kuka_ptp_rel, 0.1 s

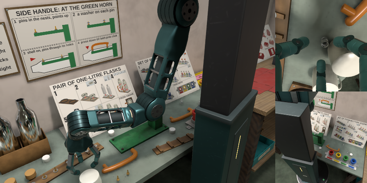R joints -74 15 90 -41 -100 -100, 254 349 798, 0 0 -100, -97 26 0, 50, tips 0 -33 152, 29 17 152, -29 17 152. Torso joints 684. Base. Camera -327 627 1391, 63 -64 -44, -73 -68 -5

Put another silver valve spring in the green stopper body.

PTP_REL {A1 0.00, A2 -0.02, A3 -0.41, A4 0.04, A5 0.33, A6 0.29}
GRIP(28.9)
SET_thumb({thumb_x 0.0, thumb_y 2.4, thumb_z 0.0})
SET_index({index_x -1.8, index_y -1.1, index_z 0.0})
SET_middle({middle_x 1.8, middle_y -1.1, middle_z 0.0})
